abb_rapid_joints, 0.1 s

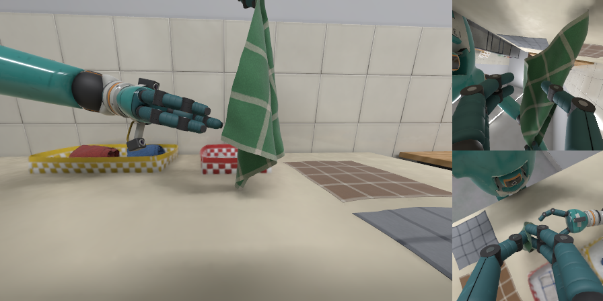R joints 149 52 -96 68 156 -109 -9, 447 -66 1120, -52 24 -82, 43 90 -1, 0, tips 0 -5 145, 12 4 146, -12 4 146. L joints 97 71 -75 107 -11 51 4, 422 14 930, -35 -91 -22, 94 -32 -14, 43, tips 0 31 146, 12 -29 147, -12 -30 147. Torso joints 359. Base. Head -3 12. Camera 185 -5 934, 98 -5 -21, -5 -100 0
T_ROB_R: MoveAbsJ [149.1,52.3,-95.5,67.9,156.0,-109.2,-8.8], vmax, fine, tool0;
T_ROB_R: g_MoveTo 0.0;
T_ROB_R: Set_thumb [0.0,-4.8,144.8];
T_ROB_R: Set_index [11.5,4.3,146.2];
T_ROB_R: Set_middle [-11.5,4.3,146.5];
T_ROB_L: MoveAbsJ [97.0,71.3,-75.2,106.7,-11.2,51.3,3.6], vmax, fine, tool0;
T_ROB_L: g_MoveTo 43.1;
T_ROB_L: Set_thumb [0.0,30.6,145.7];
T_ROB_L: Set_index [11.5,-29.4,146.7];
T_ROB_L: Set_middle [-11.5,-29.7,146.7];
Set_torso [359.4];
Set_base [0.0,0.0,0.0];
Set_head [-2.9,12.1];

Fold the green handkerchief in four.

T_ROB_R: Set_thumb [0.0,7.2,138.8];
T_ROB_R: Set_index [11.5,-4.8,142.2];
T_ROB_R: Set_middle [-11.5,-4.7,142.1];
T_ROB_L: MoveAbsJ [97.2,69.8,-75.5,106.6,-11.8,50.4,3.9], vmax, fine, tool0;
T_ROB_L: g_MoveTo 41.0;
T_ROB_L: Set_thumb [0.0,29.8,145.7];
T_ROB_L: Set_index [11.5,-28.5,146.8];
T_ROB_L: Set_middle [-11.5,-29.1,146.7];
Set_base [0.1,0.1,0.0];
